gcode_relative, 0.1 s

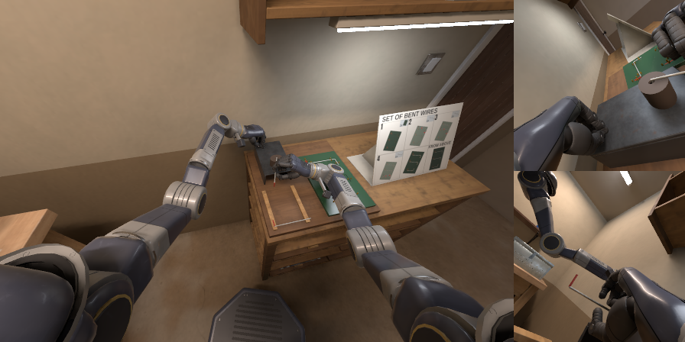R 541 -11 119, -5 91 -41, -5 41 91, 7, tips 17 31 106, 18 63 108, 6 44 74, -10 40 66, -21 39 60. L 717 54 99, 19 -24 -95, -55 78 -30, 0, tips 15 -49 121, 22 -54 127, 4 -50 124, -12 -51 122, -27 -53 109. Base. Camera 108 8 623, 65 7 -75, 10 -99 0

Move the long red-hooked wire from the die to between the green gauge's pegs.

T1 G91 G1 X0.0 Y0.0 Z0.0 A0.0 B0.0 C0.0 S0.4
T1 M100 (thumb) 0.0 2.5 0.0
T1 M100 (index) 0.0 -2.4 0.1
